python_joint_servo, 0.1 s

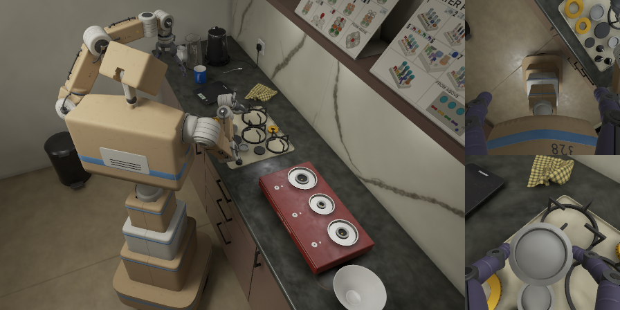R joints 27 11 -17 95 6 -77 111, 584 -288 122, 70 -12 -71, -17 -99 0, 71, tips 0 -46 146, 0 41 146. L joints 159 -20 -139 63 -12 88 -57, 347 -13 455, 0 0 -100, 0 -100 0, 126, tips 0 75 146, 0 -74 147. Torso joints 579. Base. Camera -925 -585 1333, 68 14 -72, 23 -97 3
right.servo_j([0.478, 0.200, -0.301, 1.660, 0.105, -1.340, 1.937])
right.gripper.move(0.071)
right.move_thumb(0.000, -0.046, 0.146)
right.move_index(0.000, 0.041, 0.146)
left.servo_j([2.771, -0.341, -2.427, 1.105, -0.211, 1.532, -1.003])
left.gripper.move(0.126)
left.move_thumb(0.000, 0.075, 0.146)
left.move_index(0.000, -0.074, 0.147)
torso.move(0.579)
base.move(0.000, 0.000, 0.000)

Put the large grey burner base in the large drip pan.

right.servo_j([0.398, 0.270, -0.250, 1.818, 0.145, -1.432, 1.942])
right.gripper.move(0.056)
right.move_thumb(0.000, -0.021, 0.142)
right.move_index(0.000, 0.006, 0.138)
left.servo_j([2.771, -0.341, -2.428, 1.106, -0.211, 1.531, -1.004])
